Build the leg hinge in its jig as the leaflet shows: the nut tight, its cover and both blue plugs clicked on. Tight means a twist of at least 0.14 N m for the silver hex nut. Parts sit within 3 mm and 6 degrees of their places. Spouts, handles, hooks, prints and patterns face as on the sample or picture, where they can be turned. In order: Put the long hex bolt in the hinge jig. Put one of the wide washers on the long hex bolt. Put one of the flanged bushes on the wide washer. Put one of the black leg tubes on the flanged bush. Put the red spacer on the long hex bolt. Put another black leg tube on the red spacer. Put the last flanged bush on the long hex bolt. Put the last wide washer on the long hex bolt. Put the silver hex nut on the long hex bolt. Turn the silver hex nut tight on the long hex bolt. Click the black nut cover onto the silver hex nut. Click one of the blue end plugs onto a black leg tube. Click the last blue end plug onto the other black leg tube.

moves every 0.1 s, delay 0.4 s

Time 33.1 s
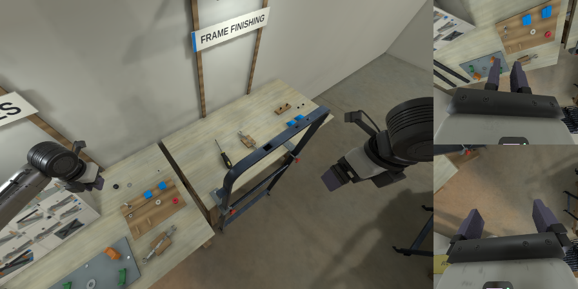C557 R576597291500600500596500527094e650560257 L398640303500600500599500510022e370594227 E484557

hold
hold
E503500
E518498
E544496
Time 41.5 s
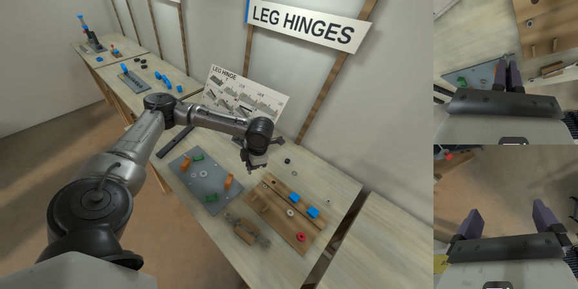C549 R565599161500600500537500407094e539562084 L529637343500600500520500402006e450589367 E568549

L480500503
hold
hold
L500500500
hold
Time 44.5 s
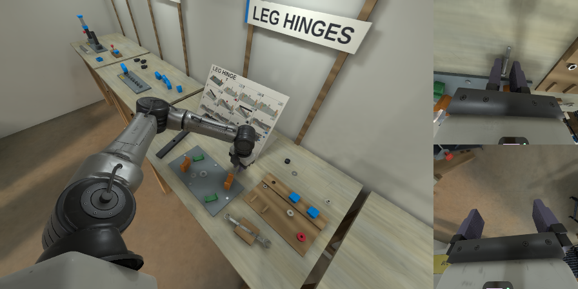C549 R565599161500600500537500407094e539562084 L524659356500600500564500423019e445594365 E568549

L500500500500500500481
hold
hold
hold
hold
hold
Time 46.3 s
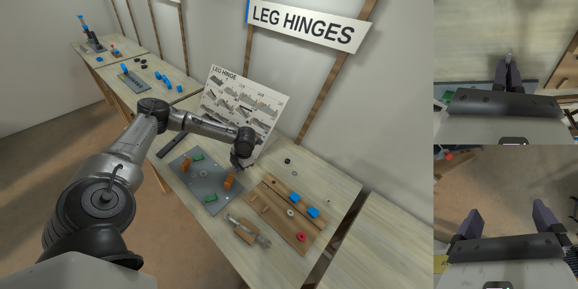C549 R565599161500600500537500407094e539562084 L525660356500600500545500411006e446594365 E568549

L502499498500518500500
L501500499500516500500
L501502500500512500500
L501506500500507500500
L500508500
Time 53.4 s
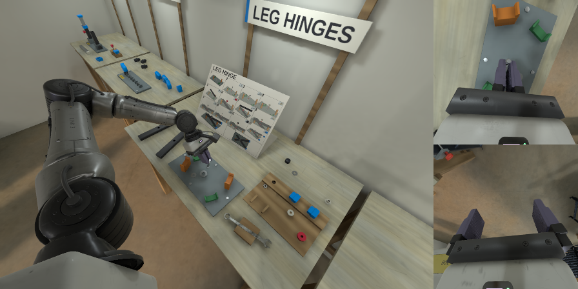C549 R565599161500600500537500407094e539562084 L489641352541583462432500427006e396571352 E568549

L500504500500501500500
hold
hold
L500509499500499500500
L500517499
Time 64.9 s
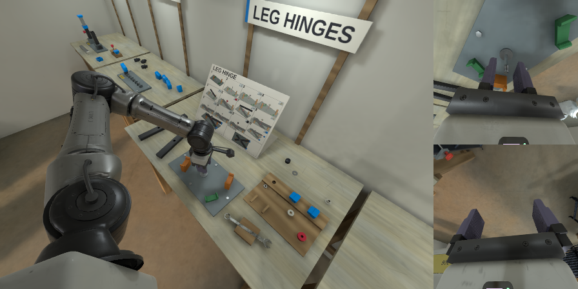C549 R565599161500600500537500407094e539562084 L489645349500600500470500405034e413570361 E568549

L555504486500495500500
L556504486500495500500
L556504486500495500500
L556503486500494499500
L556503486500494499500
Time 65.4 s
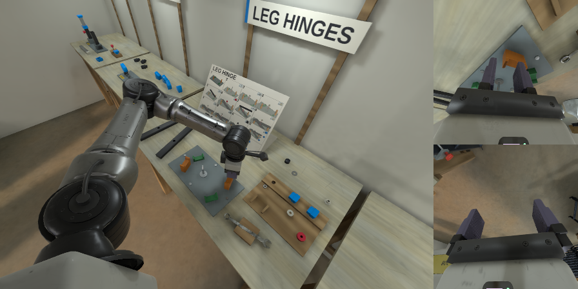C549 R565599161500600500537500407094e539562084 L518645341500600500479500402034e443579368 E568549

L556504486500495500500e554506484
L556504486500495500500
L557503486501495499500
L556503487501495499500
L556503487500495499500
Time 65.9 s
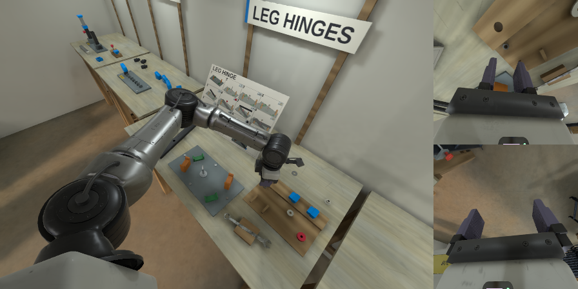C549 R565599161500600500537500407094e539562084 L548647334500600500489500401034e473586364 E568549

L555504487500495499500
L555505486500495500500
L553506487500495500500e546501457
L550508488501495499500
L540511492501496499500
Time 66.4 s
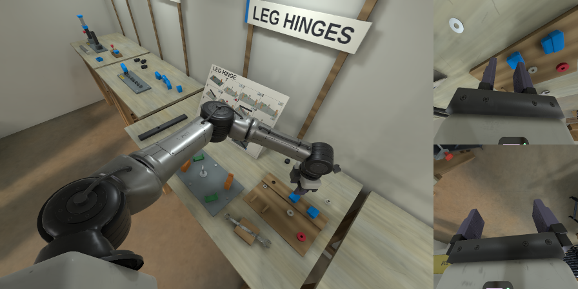C549 R565599161500600500537500407094e539562084 L577649327500600500498500400034e501589351 E568549

L524513495
L510512499
hold
hold
hold
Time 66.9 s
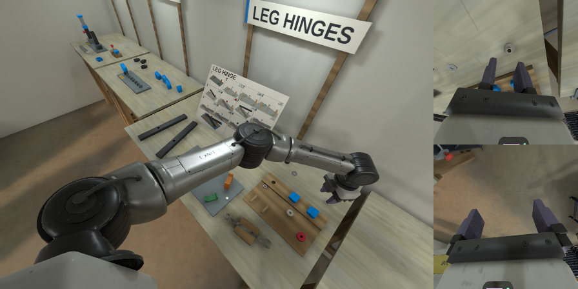C549 R565599161500600500537500407094e539562084 L604652320499600500507500400034e524591328 E568549

hold
L500510500
L499519501
L499520501
L500513500
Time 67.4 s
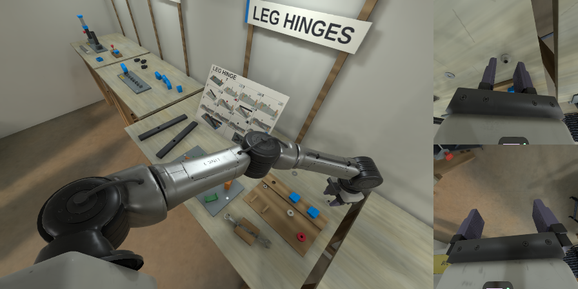C549 R565599161500600500537500407094e539562084 L606655319500600500507500400034e526593324 E568549

L500507500
hold
L500500501
L500500501500499500466
hold
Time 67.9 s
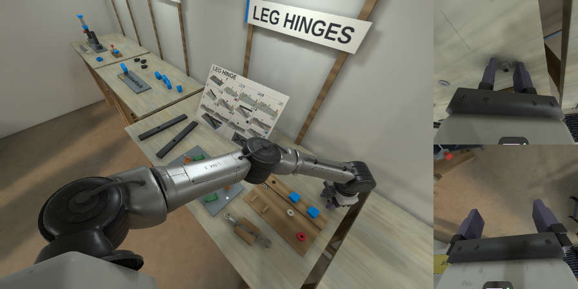C549 R565599161500600500537500407094e539562084 L606662320500600500507500400034e527597321 E568549

hold
hold
hold
hold
hold
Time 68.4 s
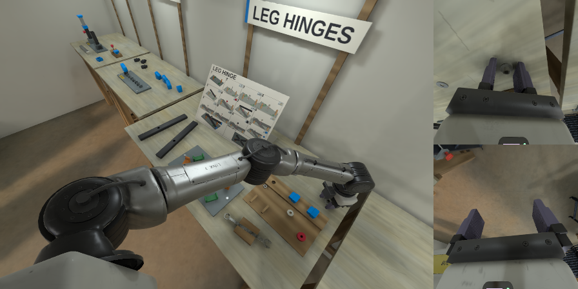C549 R565599161500600500537500407094e539562084 L606663320500600500508500400034e527597321 E568549

hold
L495492501
L488484503
L474480508500499500500
L459482511500497500500e464489549
L450485512499497500500e457489550
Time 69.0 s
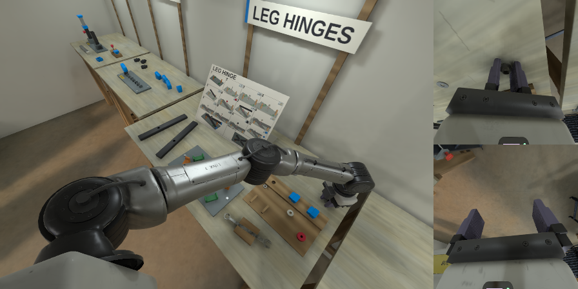C549 R565599161500600500537500407094e539562084 L606663320500600500508500400021e527597321 E568549

L448488512499497501500e455490544
L448490511499497501500
L448490512500497501500
L447490512500497501500
L447490512499497501500
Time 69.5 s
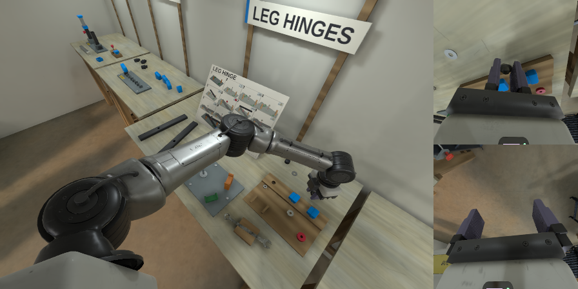C549 R565599161500600500537500407094e539562084 L588654324501600501511500401021e512592341 E568549

L448490513499497500500
L448490513500497500500
L448490513500497501500e451488517
L447491512499496501500e450487514
L448491513
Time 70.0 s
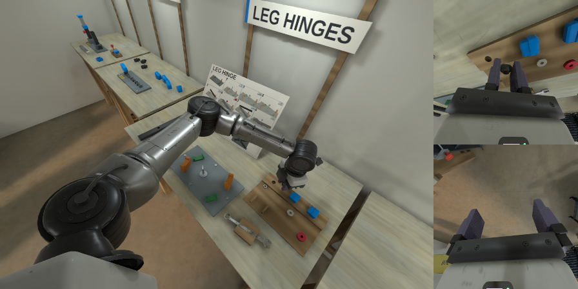C549 R565599161500600500537500407094e539562084 L561648331500600500517500401021e488588358 E568549

L448490513500497500500
L448490513500497500500
L448490512500497501500
L448490512500497501500
L448490512500497501500
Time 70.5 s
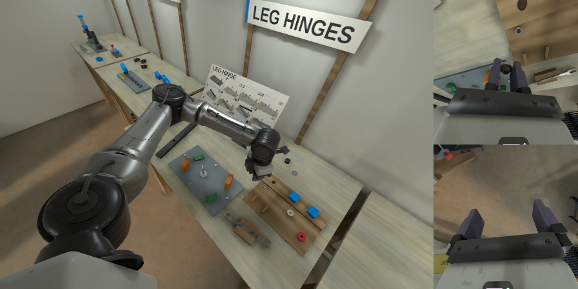C549 R565599161500600500537500407094e539562084 L533642337500600500522500402021e461583367 E568549

L448491513500497500500
L449492513500497500500
L452496511499497500500
L458500510499497501500
L473506507
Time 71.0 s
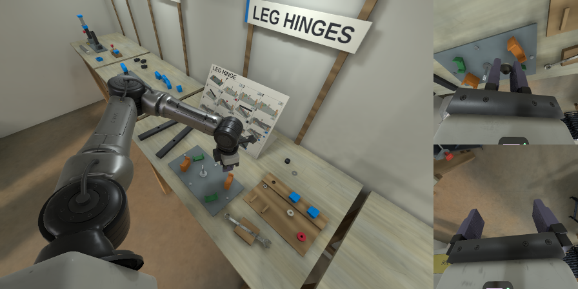C549 R565599161500600500537500407094e539562084 L506637344500600500528500404021e432576367 E568549

L489511503
L498509501
hold
L500500500
hold
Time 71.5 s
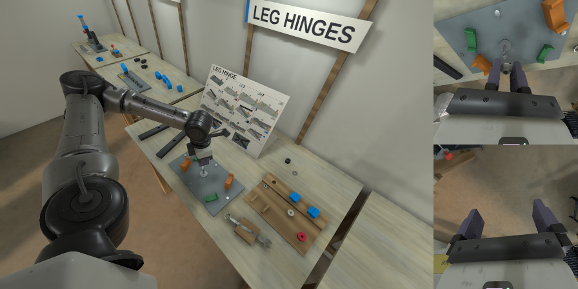C549 R565599161500600500537500407094e539562084 L485637349500600500532500405021e408568359 E568549

L501501500
L501508500
L500515500
L499515500
L499512500
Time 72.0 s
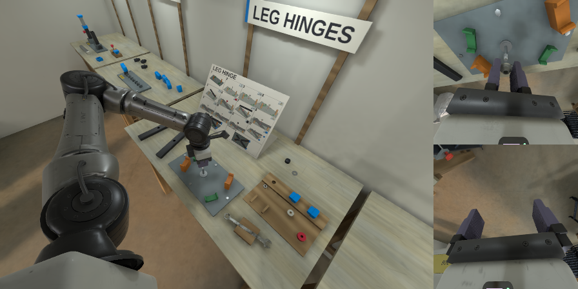C549 R565599161500600500537500407094e539562084 L485639349500600500532500405021e408568359 E568549

hold
L500502500
hold
hold
L500510500
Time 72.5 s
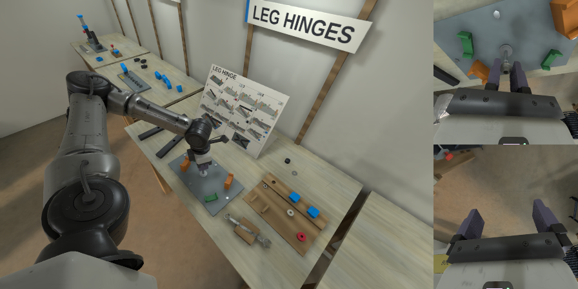C549 R565599161500600500537500407094e539562084 L485645349500600500532500405021e410569359 E568549

L500520500
L500526500
L501526500
L500522500
L500514500
L500506500
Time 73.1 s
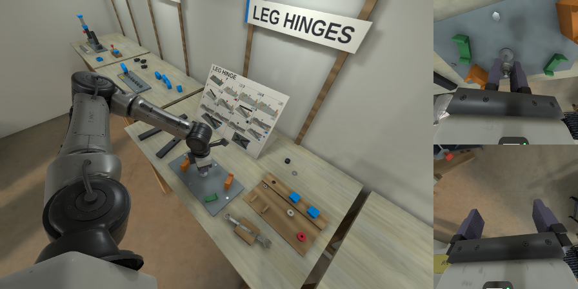C549 R565599161500600500537500407094e539562084 L485650349500600500532500405021e411570360 E568549

hold
hold
hold
L500500500500500500513
hold
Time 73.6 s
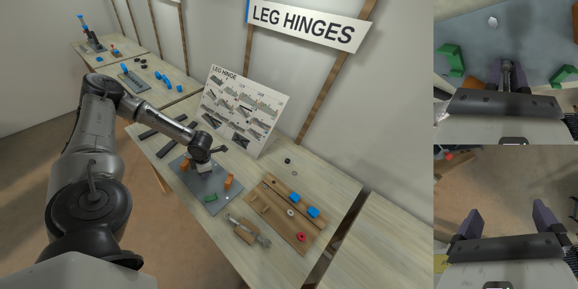C549 R565599161500600500537500407094e539562084 L485658349500600500532500405021e415572362 E568549

hold
hold
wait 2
L500494500500500500513
L500484500
L499470501
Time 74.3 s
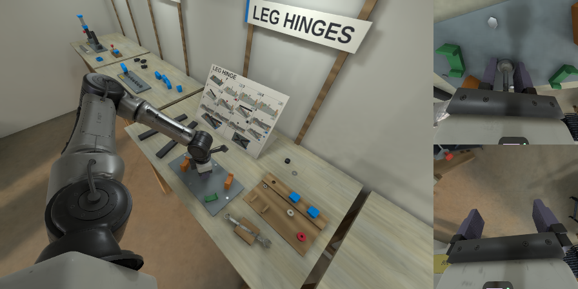C549 R565599161500600500537500407094e539562084 L485658349500600500532500405034e415572362 E568549

L496458504500499500500e479491491
L489460514500498500500e472491487
L478475529500496500500
L469492540500494500500
L466502544500494500500
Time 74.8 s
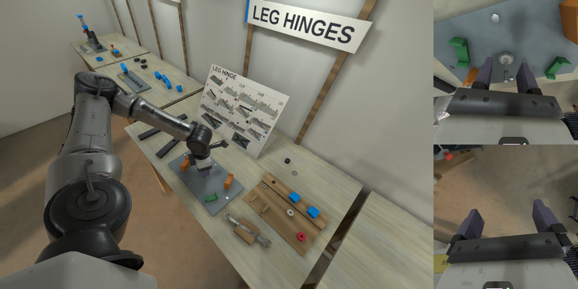C549 R565599161500600500537500407094e539562084 L485649349500600500532500405047e412570361 E568549

L467506544500494500500e480495487
L467507544500494500500
L467507544501494500500
L466507544501494500500
L466506544500494500500
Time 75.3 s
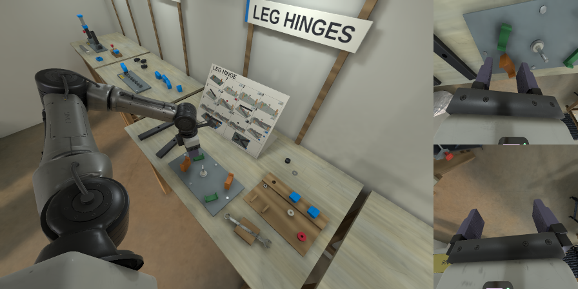C549 R565598161500600500537500407094e539562084 L472641367500600500540500408047e398564353 E568549

L466507544500494500500e497502498
L466507544501494501500e501504501
L467507544501494501500e503507503
L467506544501494500500e507506506
L467506544500493500500e511505508
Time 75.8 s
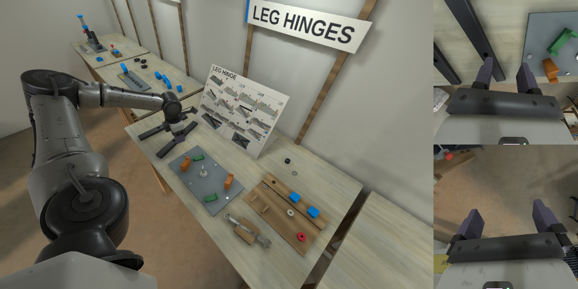C549 R565599161500600500537500407094e539562084 L454645390500600499550499413047e393563349 E568549

L468509542500494500500e514508510
L472511538501495500500e517511513
L479513529501496500500e516510511
L489515517
L496512507
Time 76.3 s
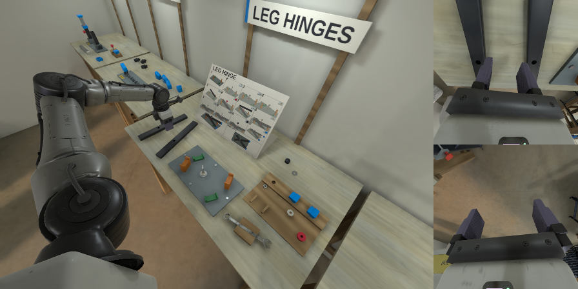C549 R565599161500600500537500407094e539562084 L436648413500600499560499420047e396566351 E568549

hold
L500502500
hold
hold
hold
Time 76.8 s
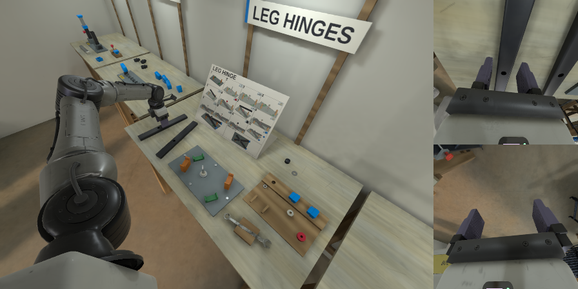C549 R565599161500600500537500407094e539562084 L428655424501600500563500422047e403570356 E568549

L501509499
L501517499
L501518499
L500513500
L499507500
hold
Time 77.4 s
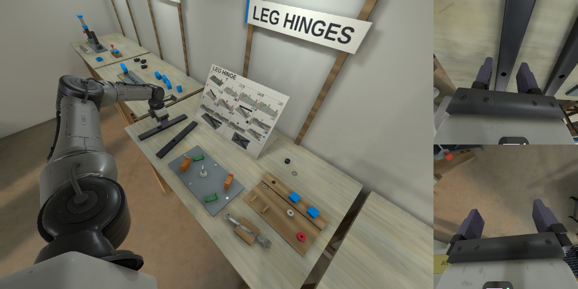C549 R565599161500600500537500407094e539562084 L428656424500600500563500422047e404571357 E568549

hold
L500499500500499501460
L500500500500499501460
L500500500500500500460
hold
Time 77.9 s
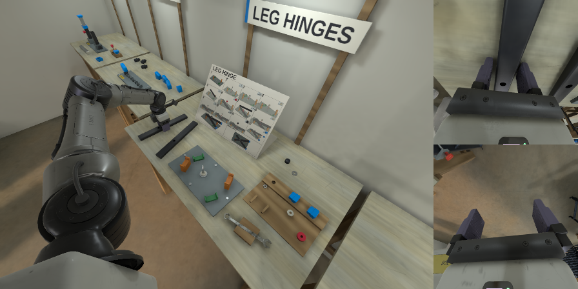C549 R565599161500600500537500407094e539562084 L428662424500600500563500422047e407572358 E568549

L500500500500500500462
hold
hold
hold
hold
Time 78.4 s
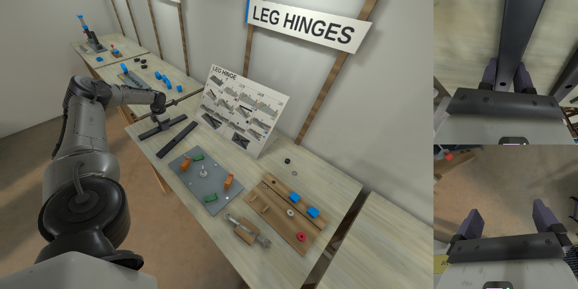C549 R565599161500600500537500407094e539562084 L428662424500600500563500423034e407572358 E568549

hold
L501490499500501500500
L503481496500503500500
L509478488500509500500
L516480478500515500500
L524483467500522500500
L528487461499526500500
L531488458499529500500
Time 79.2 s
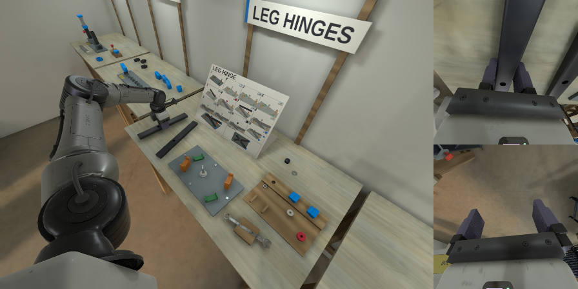C549 R565599161500600500537500407094e539562084 L429659423500600500562500422033e404571357 E568549

L532489457499529500500e489496492
L532489457500529499500e491497493
L531489457500529499500e494497495
L531489457499530500500e496498497
L531489457499530500500
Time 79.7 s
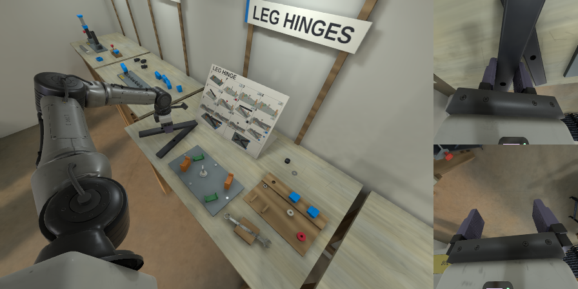C549 R565599161500600500537500407094e539562084 L441650406499600500526501403033e395565351 E568549

L532490457499529500500
L532490457499529500500
L532489457500529500500
L532489457500529500500
L531489458499529500500e515508511
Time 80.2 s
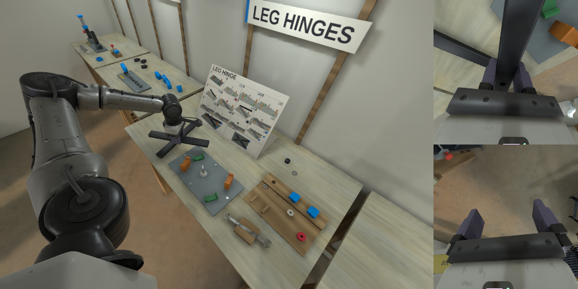C549 R565599161500600500537500407094e539562084 L458645383500600501472501404033e392564349 E568549

L530490458499529500500
L528491461500527500500
L525493466500524500500
L521497472499519500500
L516502478499515500500
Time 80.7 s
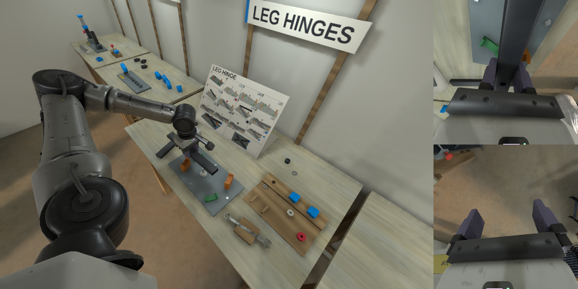C549 R565599161500600500537500407094e539562084 L474639360500600500427500432033e398565353 E568549

L510508487500509500500
L504511495
L501508499
L500503500500500500500
hold
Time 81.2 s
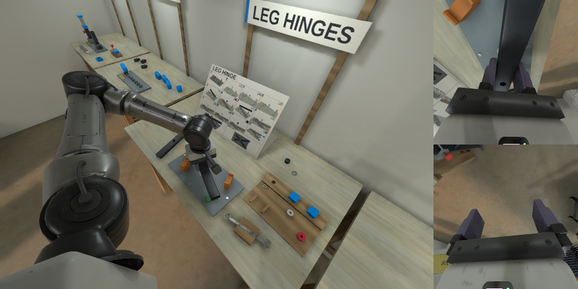C549 R565599161500600500537500407094e539562084 L486637343500600500406500466033e409569359 E568549

hold
L500508501
L499518501
L499526500
L500527500
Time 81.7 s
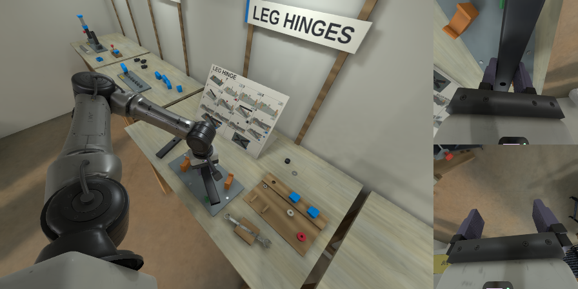C549 R565599161500600500537500407094e539562084 L488641342500600500405500469033e412570361 E568549

L501523500
L500516500
L500511500
L500509500
L500505500
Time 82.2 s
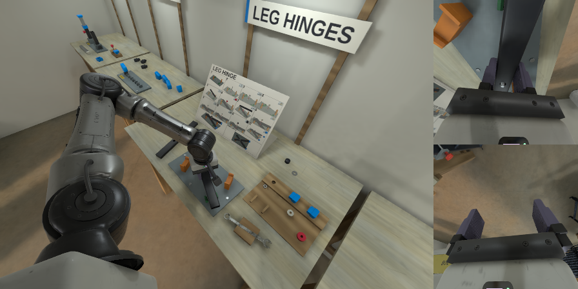C549 R565599161500600500537500407094e539562084 L487651342500600500405500469033e415572362 E568549

hold
hold
L500501501500500500514
L500500501
hold
